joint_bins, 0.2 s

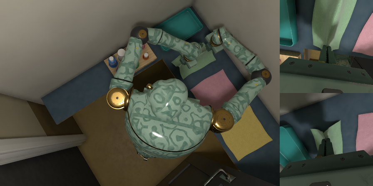R joints 93 38 -91 95 -128 102 -109, 524 -188 99, 1 0 -100, -73 -69 -1, 3. L joints 108 -1 -109 94 121 -84 70, 407 -63 99, 0 0 -100, -73 -69 -1, 3. Torso joints 287. Base. Camera -47 118 1472, 15 3 -99, 22 -97 1

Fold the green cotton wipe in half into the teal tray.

137 128 128 130 132 136 124 4 137 129 133 130 139 122 128 0 128 128 128 128
